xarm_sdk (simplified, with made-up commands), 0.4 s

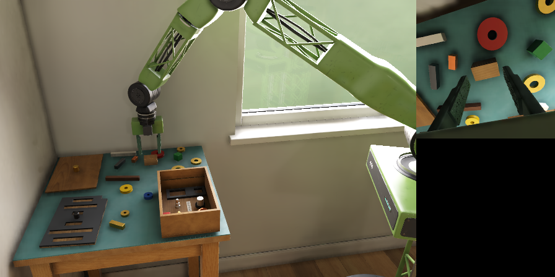R 948 -124 49, 0 0 -100, -93 -36 0, 60. Base. Camera 494 939 681, 19 -87 -45, -98 -21 0
arm.set_servo_cartesian([948.0, -124.1, 49.5, 180.0, 0.1, -68.6])
arm.set_gripper_position(489)
base.move(0.0, 0.0, 0.0)

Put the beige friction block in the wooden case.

arm.set_servo_cartesian([948.0, -123.8, 34.0, 180.0, 0.0, -68.6])
